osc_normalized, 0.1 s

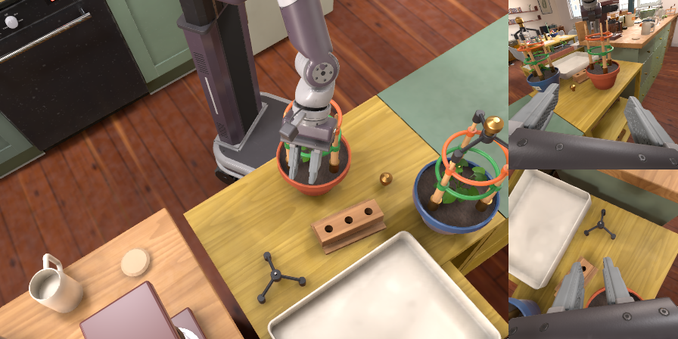R 407 -509 1055, 8 -48 -87, -99 -14 -1, 29. L 326 62 1042, 17 -97 -19, -94 -11 -32, 94. Base. Camera 622 -911 1876, -33 39 -86, 88 46 -12

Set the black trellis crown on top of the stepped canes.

[-0.011, -0.096, -0.115, 0.009, -0.002, 0.031, 0.37, 0.000, 0.000, 0.000, 0.000, 0.000, 0.000, -1.00, 0.000, 0.000, 0.000]
